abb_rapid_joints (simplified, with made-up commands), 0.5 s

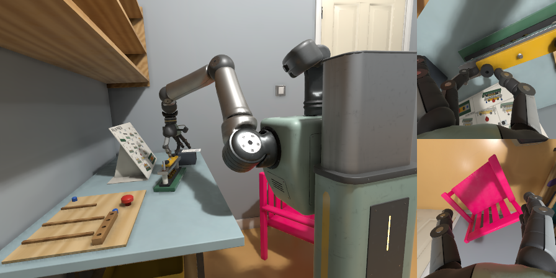R joints -18 141 18 97 -74 46 30, 485 -430 134, 0 0 -100, 0 100 0, 126, tips 0 -75 145, 23 74 147, 0 74 147, -23 74 147. L joints 146 -7 136 92 52 53 141, 543 399 119, 0 0 -100, -66 75 0, 27, tips 0 23 145, 23 -102 130, 0 -22 146, -23 -102 129. Torso joints 446. Base. Camera -491 492 338, 95 -26 -15, -27 -96 -6
T_ROB_R: MoveAbsJ [-17.7,140.6,17.7,96.8,-73.8,46.0,30.1], v10, fine, tool0;
T_ROB_R: g_MoveTo 126.1;
T_ROB_R: Set_thumb [0.0,-75.3,145.1];
T_ROB_R: Set_index [23.0,73.6,146.7];
T_ROB_R: Set_middle [0.0,73.6,146.7];
T_ROB_R: Set_ring [-23.0,73.6,146.7];
T_ROB_L: MoveAbsJ [145.7,-6.7,135.5,92.0,51.9,53.5,140.6], v10, fine, tool0;
T_ROB_L: g_MoveTo 27.5;
T_ROB_L: Set_thumb [0.0,23.4,145.0];
T_ROB_L: Set_index [23.0,-101.7,129.8];
T_ROB_L: Set_middle [0.0,-21.8,146.3];
T_ROB_L: Set_ring [-23.0,-102.3,129.4];
Set_torso [446.4];
Set_base [0.0,0.0,0.0];

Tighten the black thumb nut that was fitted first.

T_ROB_L: MoveAbsJ [145.3,-6.9,134.9,91.6,53.0,53.4,137.3], v10, fine, tool0;
T_ROB_L: g_MoveTo 5.4;
T_ROB_L: Set_thumb [0.0,12.8,142.4];
T_ROB_L: Set_index [23.0,-97.8,132.7];
T_ROB_L: Set_middle [0.0,-7.0,142.0];
T_ROB_L: Set_ring [-23.0,-98.5,133.3];
